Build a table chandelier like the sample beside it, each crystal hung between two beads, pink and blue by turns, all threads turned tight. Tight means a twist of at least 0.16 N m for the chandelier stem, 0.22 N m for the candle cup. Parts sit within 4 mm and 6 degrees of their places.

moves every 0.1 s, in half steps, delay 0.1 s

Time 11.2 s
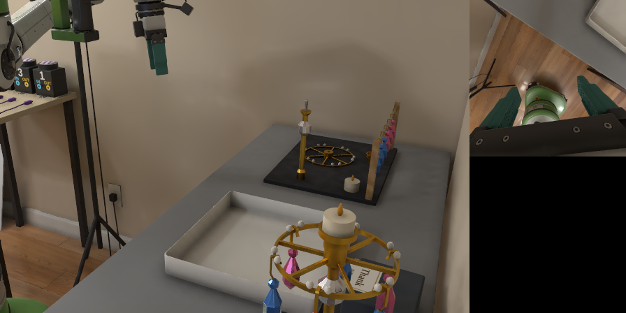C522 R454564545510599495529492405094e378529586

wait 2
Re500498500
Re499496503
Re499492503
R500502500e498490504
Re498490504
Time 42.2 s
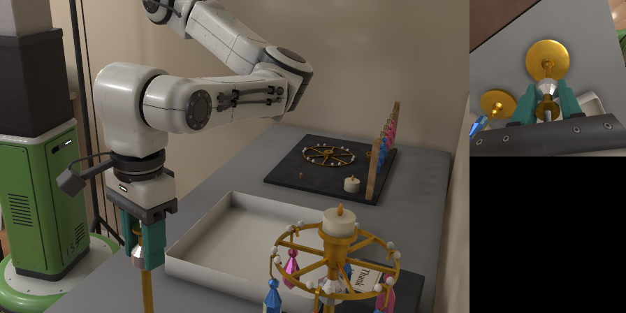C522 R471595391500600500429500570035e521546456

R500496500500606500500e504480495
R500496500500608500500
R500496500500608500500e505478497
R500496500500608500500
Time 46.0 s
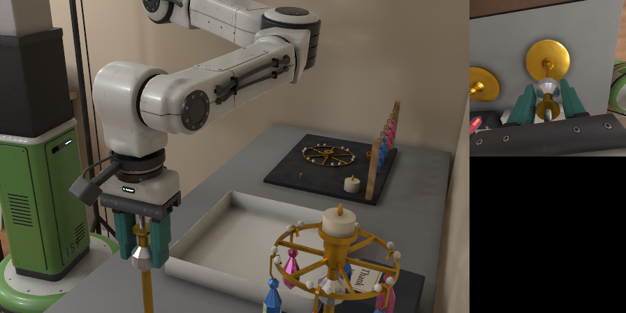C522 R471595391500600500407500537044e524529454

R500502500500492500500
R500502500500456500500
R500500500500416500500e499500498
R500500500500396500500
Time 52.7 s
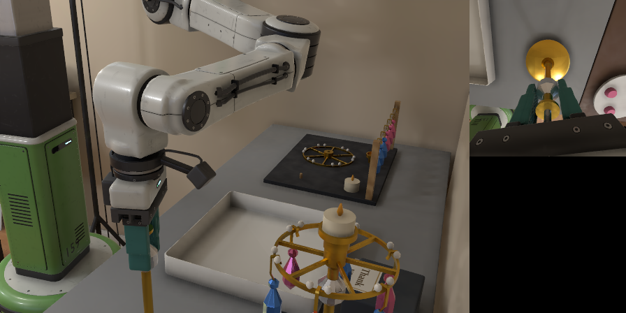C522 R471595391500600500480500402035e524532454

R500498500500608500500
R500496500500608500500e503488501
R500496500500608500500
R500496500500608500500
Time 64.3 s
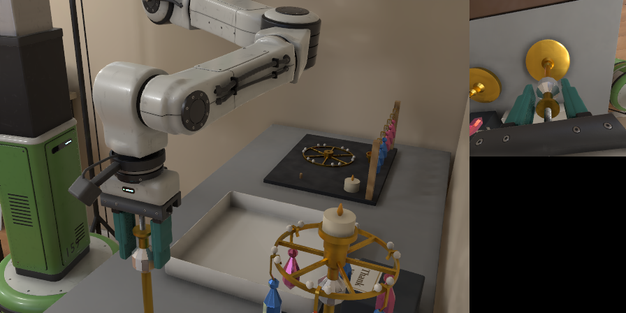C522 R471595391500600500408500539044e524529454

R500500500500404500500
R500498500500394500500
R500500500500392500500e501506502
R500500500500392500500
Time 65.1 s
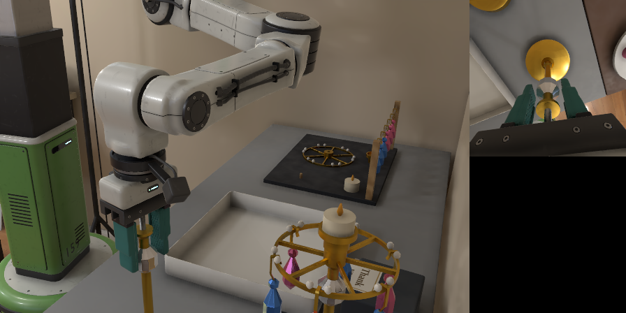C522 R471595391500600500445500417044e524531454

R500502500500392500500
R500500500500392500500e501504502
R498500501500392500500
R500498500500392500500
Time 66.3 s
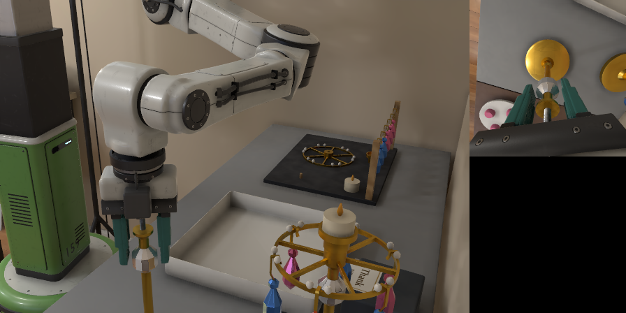C522 R471595391500600500598500519044e523537455

R500500500500392500500
R498498501500394500500
R498500501500392500500e497512502
R500500500500392500500
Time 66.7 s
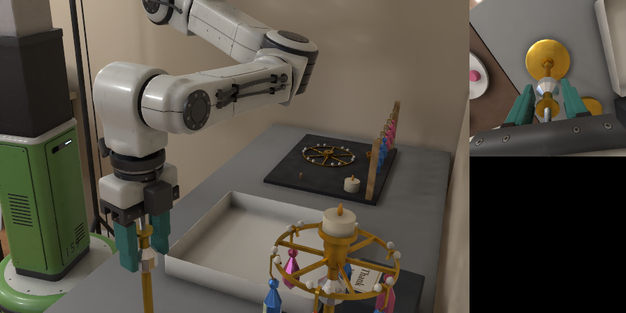C522 R471595391500600500556500583044e523540455

R500500500500392500500
R500500500500392500500e497516502
R500498500500392500500
R501498502500392500500e498516504
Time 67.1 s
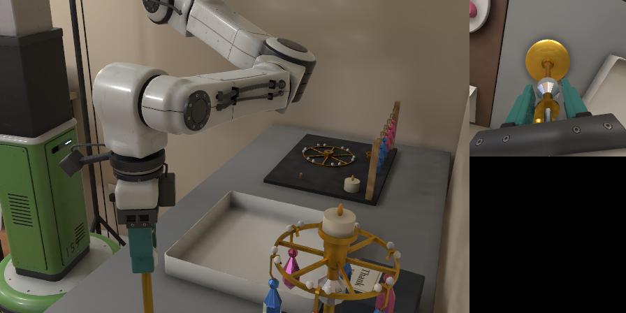C522 R471595391500600500481500598044e522543456

R500500500500416500500
R500500500500458500500
hold
hold
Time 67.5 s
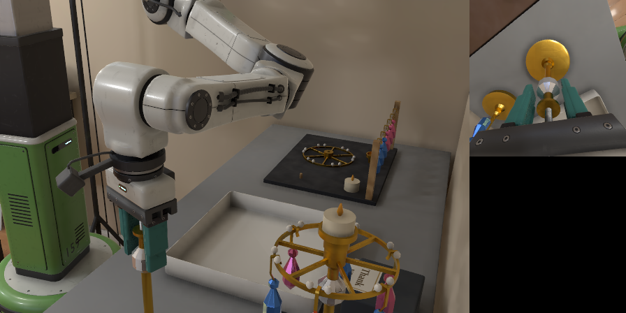C522 R471595391500600500430500572044e521545456

R500498500500500500494
hold
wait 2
R500500500500500500494
R500500500500500500494
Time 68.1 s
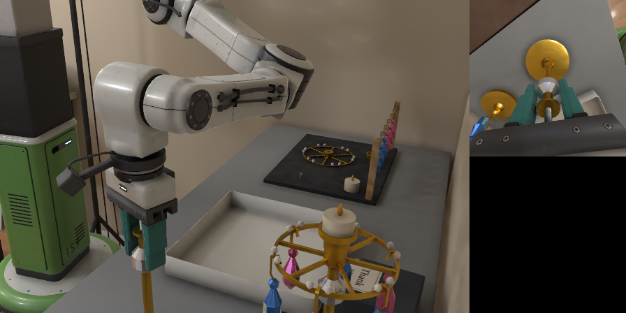C522 R471595391500600500430500571038e521545456

R500500500499500498494
hold
R500500500500500500494
hold
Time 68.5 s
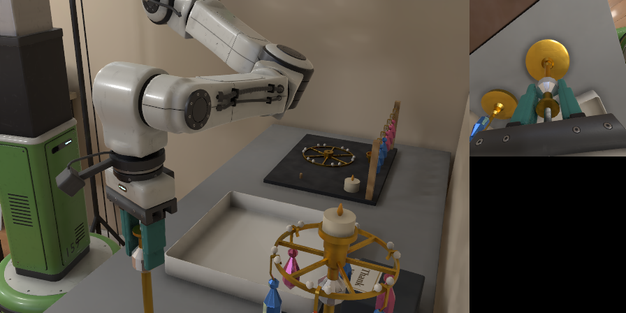C522 R471595391500600500430500571034e521545456

hold
R500500500500544500500e504488500
R500500500500588500500
R500500500500606500500
R500500500500606500500e506482499
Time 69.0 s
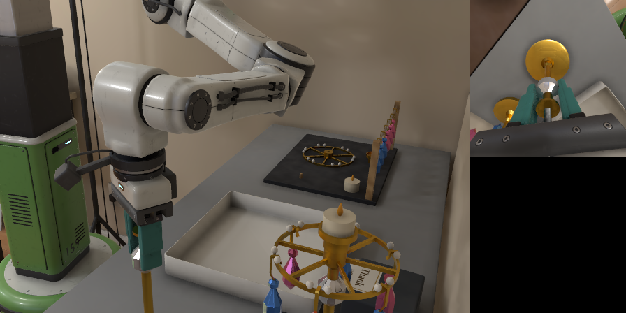C522 R471595391500600500455500589034e522544456

R500500500500608500500
R500500500500608500500
R500500500500608500500e502484496
R500500500500608500500
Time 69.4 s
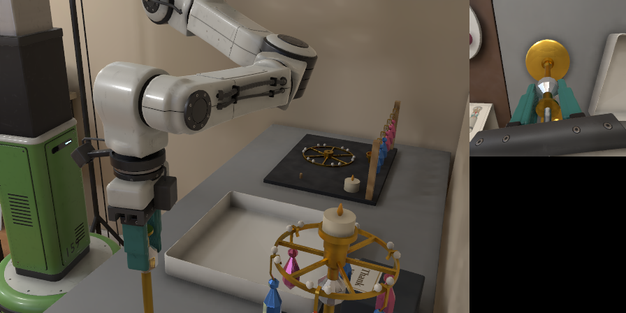C522 R471595391500600500530500595034e522541455

R500500500500608500500e502482496
R500500500500608500500
R500500500500608500500
R500500500499608498500e501488497
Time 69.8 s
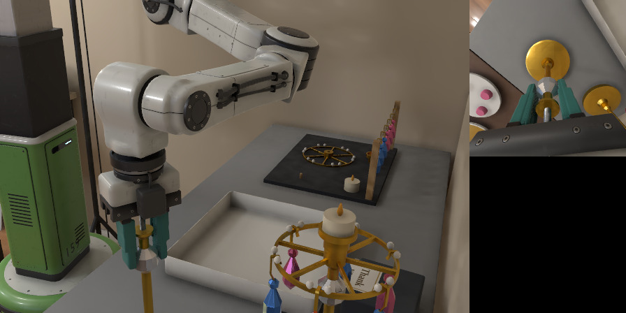C522 R471595391500600500589500546034e523537455

R500500500500608500500
R500500500500608500500e501486497
R500498500500608500500
R500498500500608500500
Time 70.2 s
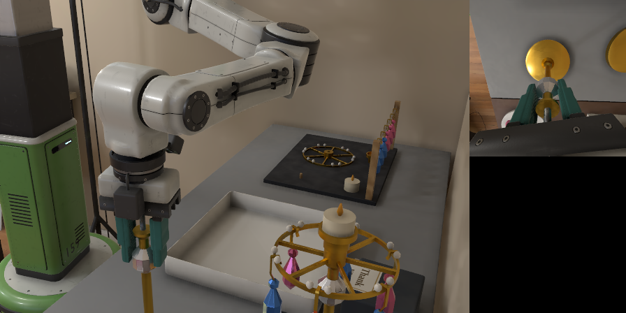C522 R471595391500600500595500470034e523535455

R500498500500608500500e502488499
R500498500500608500500
R500498500500608500500
R500498500500608500500e502488499
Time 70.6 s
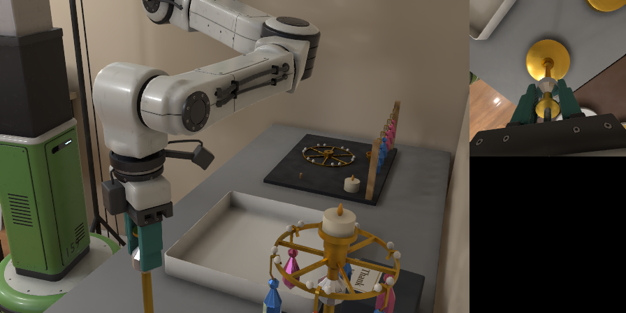C522 R471595391500600500546500411034e523533454

R500498500500608500500
R500498500500608500500
R500498500500608500500e503490501
R500498500500608500500
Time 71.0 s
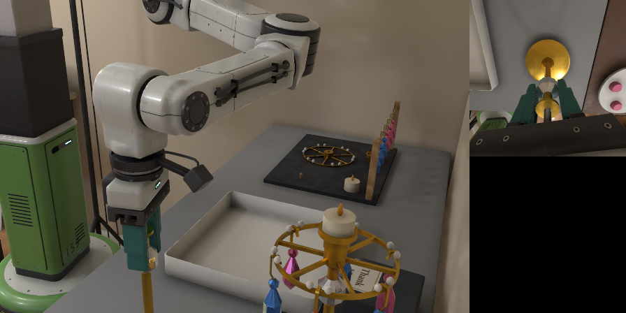C522 R471595391500600500470500405034e524532454

R500498500500608500500
R500498500500608500500e503488501
R500498500500608500500
R500498500500608500500
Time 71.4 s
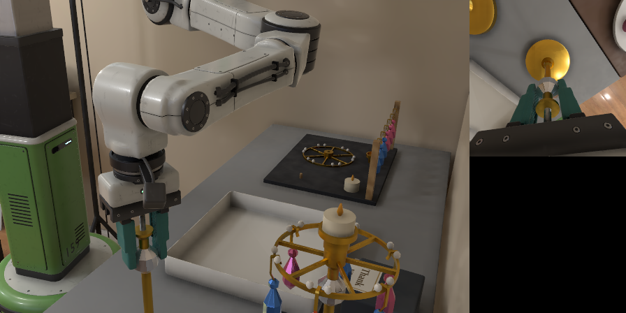C522 R471595391500600500411500454034e524530454

R500498500500608500500e500496500
R500498500500602500500
R500498500500566500500
hold
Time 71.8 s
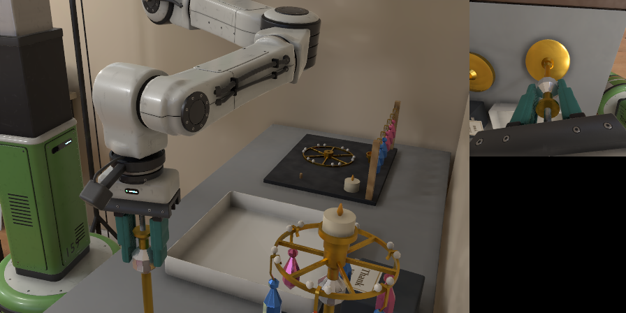C522 R471595391500600500404500528034e524529454

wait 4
R500496500
hold
hold
R500496500500500500510
hold
hold
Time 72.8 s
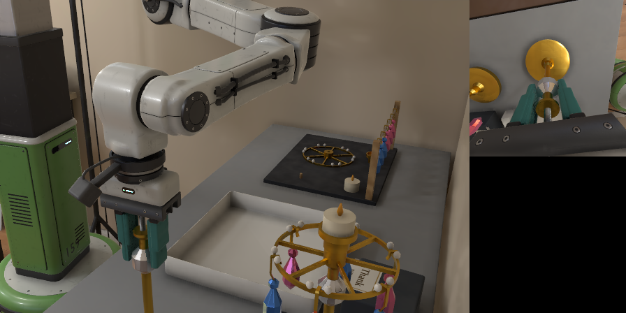C522 R471595391500600500408500538034e524529454

hold
hold
hold
R500500500500476500500e499496498
R500500500500436500500
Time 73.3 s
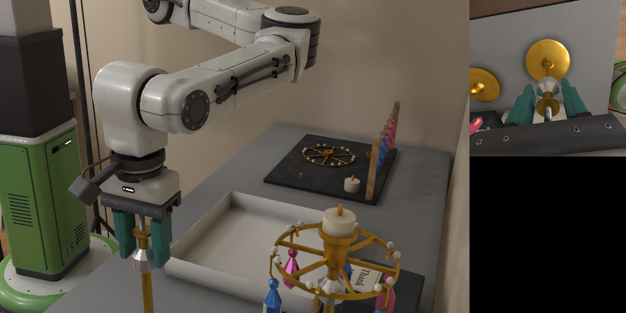C522 R471595391500600500408500538044e524529454

R500498500500406500500e500502500
R500500500500394500500
R500498500500392500500e501504502
R498500501500392500500
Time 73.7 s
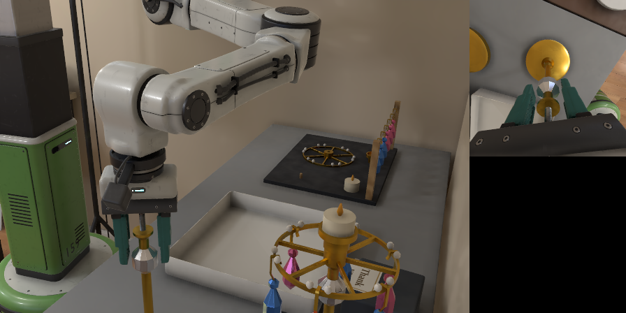C522 R471595391500600500402500481044e524529454

R498500501500392500500e501504502
R498500501500392500500
R500498500499394498500
R500500500500394500500e501504502
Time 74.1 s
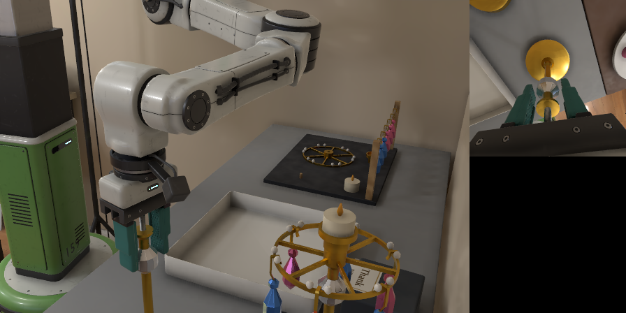C522 R471595391500600500445500417044e524530454

R500500500500392500500
R500500500500392500500
R498500501500392500500e497510499
R500500500500392500500
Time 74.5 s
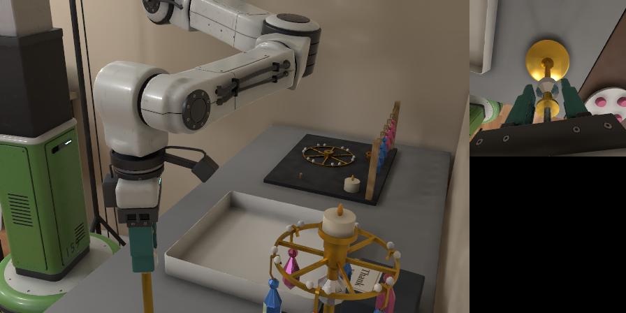C522 R471595391500600500519500402044e524532454

R500498500500394500500e501502502
R500498500500394500500
R500498500500392500500
R498500501500392500500e498512501
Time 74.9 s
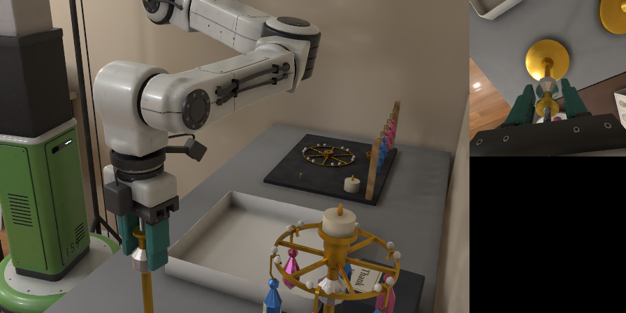C522 R471595391500600500582500443044e524533454

R500500500500392500500
R500500500500394500500e498508501
R500500500500394500500
R498498501500392500500
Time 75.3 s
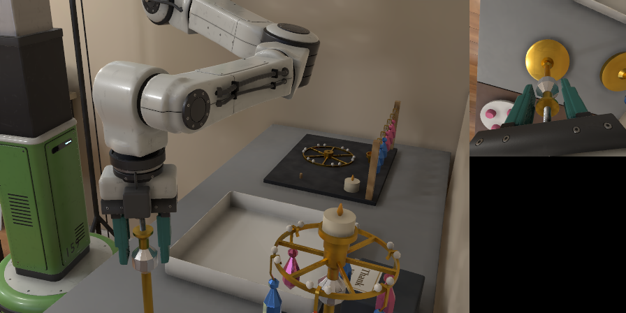C522 R471595391500600500598500518044e523536455

R498500501500392500500e499512503
R500500500500392500500
R500498500500392500500e499510503
R500500500500392500500
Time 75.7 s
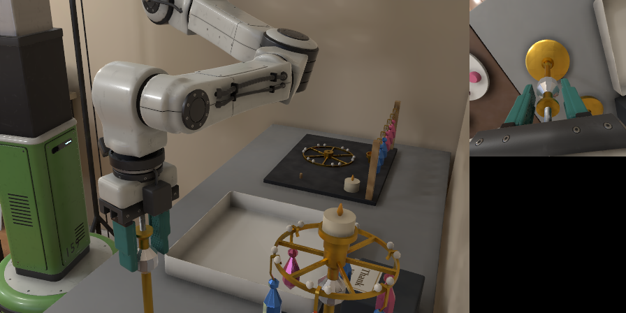C522 R471595391500600500549500587044e522539455

R500500500500394500500
R500500500498394501500e499512503
R500498500498392501500
R501498502500392500500
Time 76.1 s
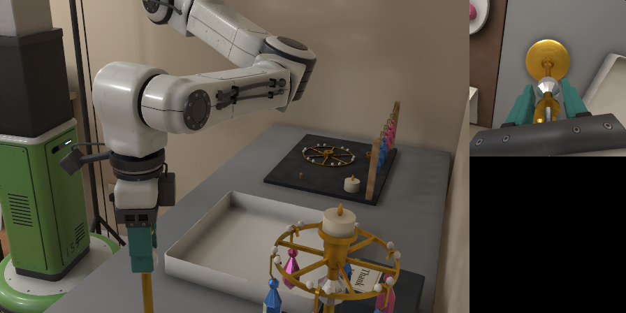C522 R471595391500600500483500599044e522542455

R498500501500416500500
R498500501500458500500
R500500500
hold
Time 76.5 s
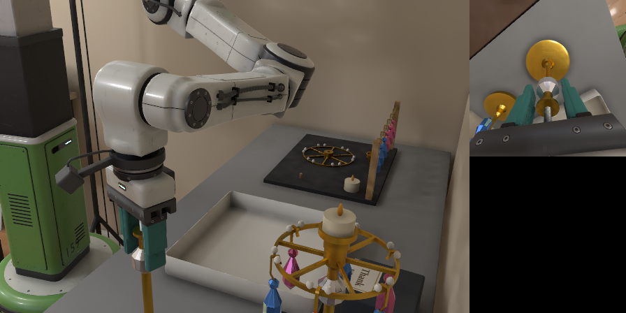C522 R471595391500600500432500573044e521545456

R500500500500500500494
hold
hold
hold
R500498500500500500494
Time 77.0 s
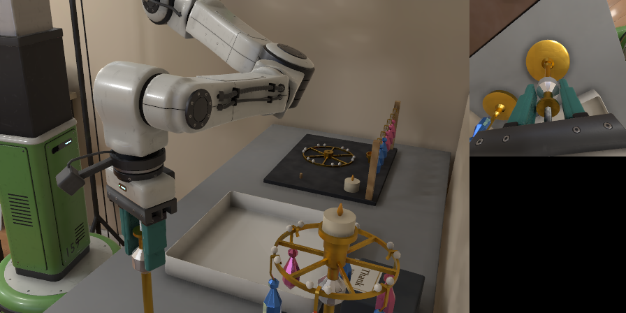C522 R471595391500600500432500573038e521545456

hold
R500498500500500500494
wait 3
R500498500500542500500e503486498
R500498500500582500500
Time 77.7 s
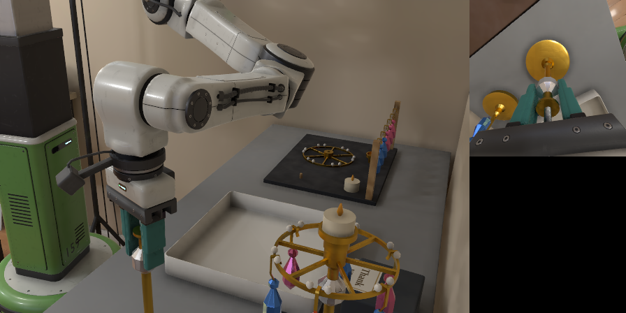C522 R471595391500600500432500573035e521545456

R500498500500600500500
R500498500500600500500e505482497
R500498500499602498500
R500498500499602498500
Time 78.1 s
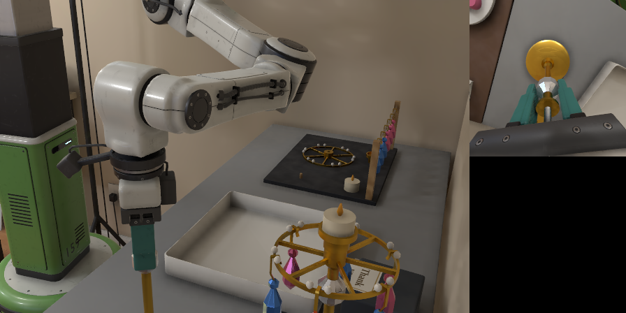C522 R471595391500600500499500600035e522541455

R500498500499602498500e503482498
R500498500500596500500
R500500500500576500500
R500500500500554500500
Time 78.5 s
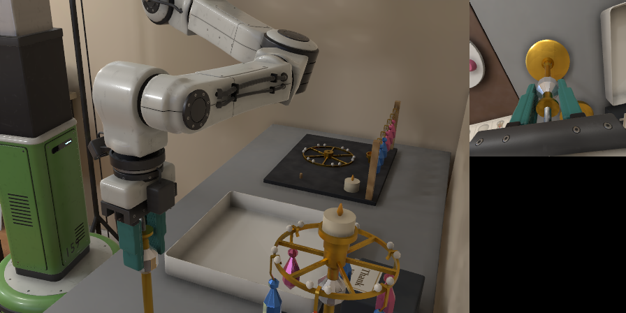C522 R471595391500600500558500581035e523538455

R500500500500544500500
R500500500500542500504e502490499
R500502500500542500500
R500502500500540500500
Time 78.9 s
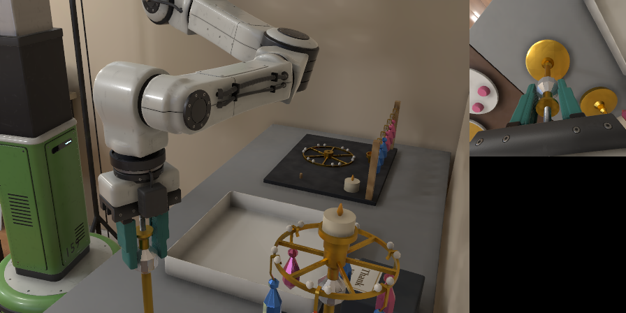C522 R471595391500600500583500556034e523537455

R500502500500540500500
R499502503500540500504
R499502503500532500500
R500502500500522500500
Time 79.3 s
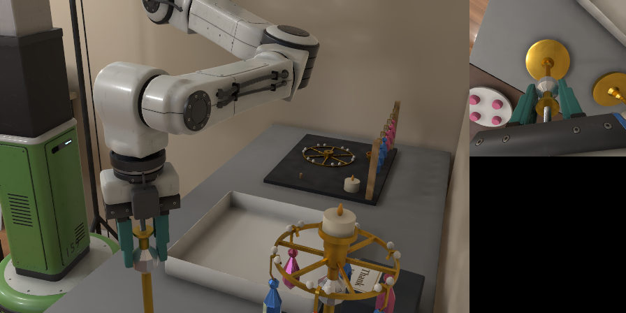C522 R471595391500600500595500532036e523537455

R500502500500512500500
R500502500500506500500
R500502500500504500500
hold
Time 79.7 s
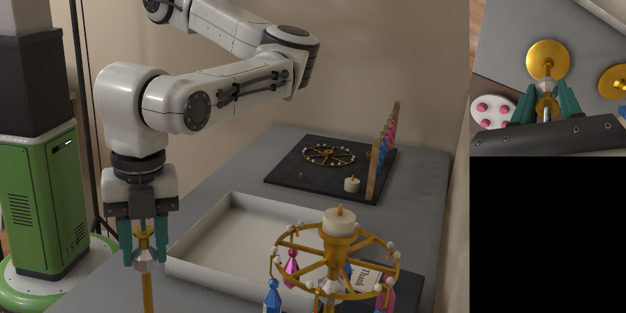C522 R471595391500600500598500522035e523537455

hold
R500502500499516498500
R501502502499530498500e502492499
R501502502500530500500
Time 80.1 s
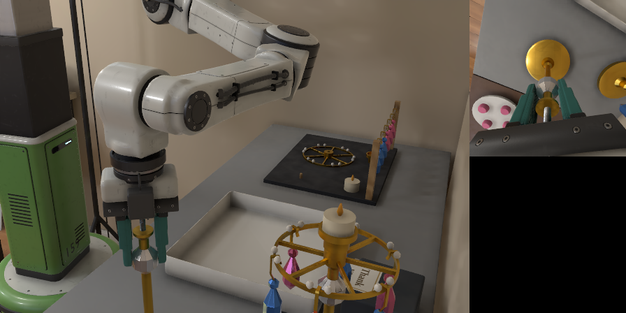C522 R471595391500600500598500517035e523537455

R500502500500520500500
R500502500500510500500
R500502500500506500500
R501502502500504500504
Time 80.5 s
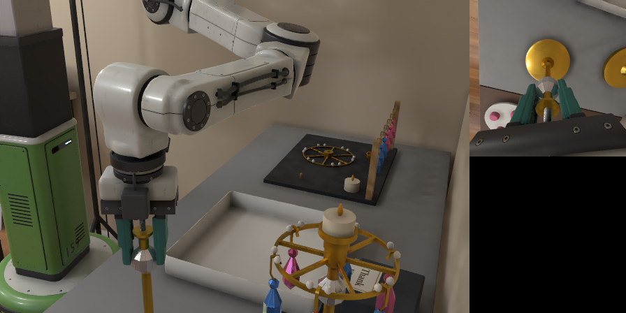C522 R471595391500600500600500502034e523536455

hold
hold
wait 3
R501502502502518499500
R501502502502534499500
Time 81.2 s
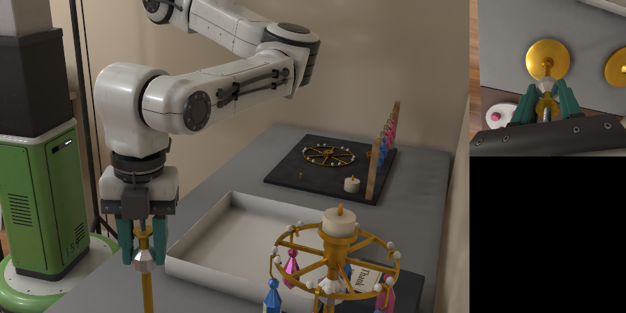C522 R471595391500600499600500501034e524536455

R500504500500542500500
R500504500500542500504
R501504502500542500500e502492499
R501504502500542500500
